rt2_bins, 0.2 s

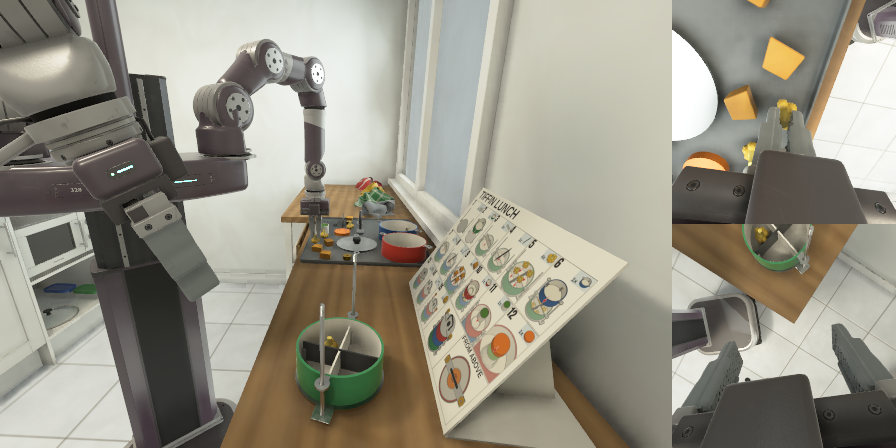R 484 -5 1120, -2 36 -93, 100 4 0, 94. L -20 492 905, 0 0 -100, -63 -78 0, 11. Base. Camera 797 -52 1250, -75 58 -30, 61 79 1

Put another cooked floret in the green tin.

0 128 128 128 128 128 128 0 145 120 147 128 128 123 237 128 128 128
